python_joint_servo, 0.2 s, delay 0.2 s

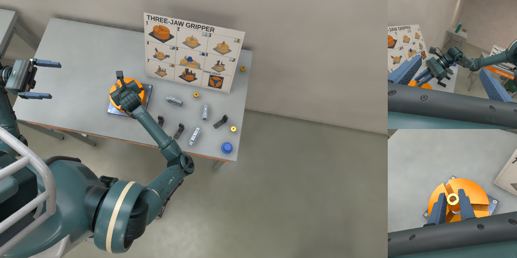R joints 35 18 -46 106 -146 69 8, 506 21 143, 49 53 -69, 73 -68 0, 23. L joints 19 25 14 121 -72 85 -30, 393 160 362, 18 -98 -7, -98 -18 11, 110. Torso joints 492. Base. Camera 150 -385 1079, 25 7 -97, 23 -97 -1
right.servo_j([0.612, 0.307, -0.796, 1.852, -2.543, 1.212, 0.133])
right.gripper.move(0.023)
left.servo_j([0.331, 0.433, 0.242, 2.108, -1.264, 1.491, -0.525])
left.gripper.move(0.110)
torso.move(0.492)
base.move(0.000, 0.000, 0.000)

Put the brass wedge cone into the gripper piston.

right.servo_j([0.598, 0.309, -0.802, 1.841, -2.551, 1.188, 0.127])
right.gripper.move(0.000)
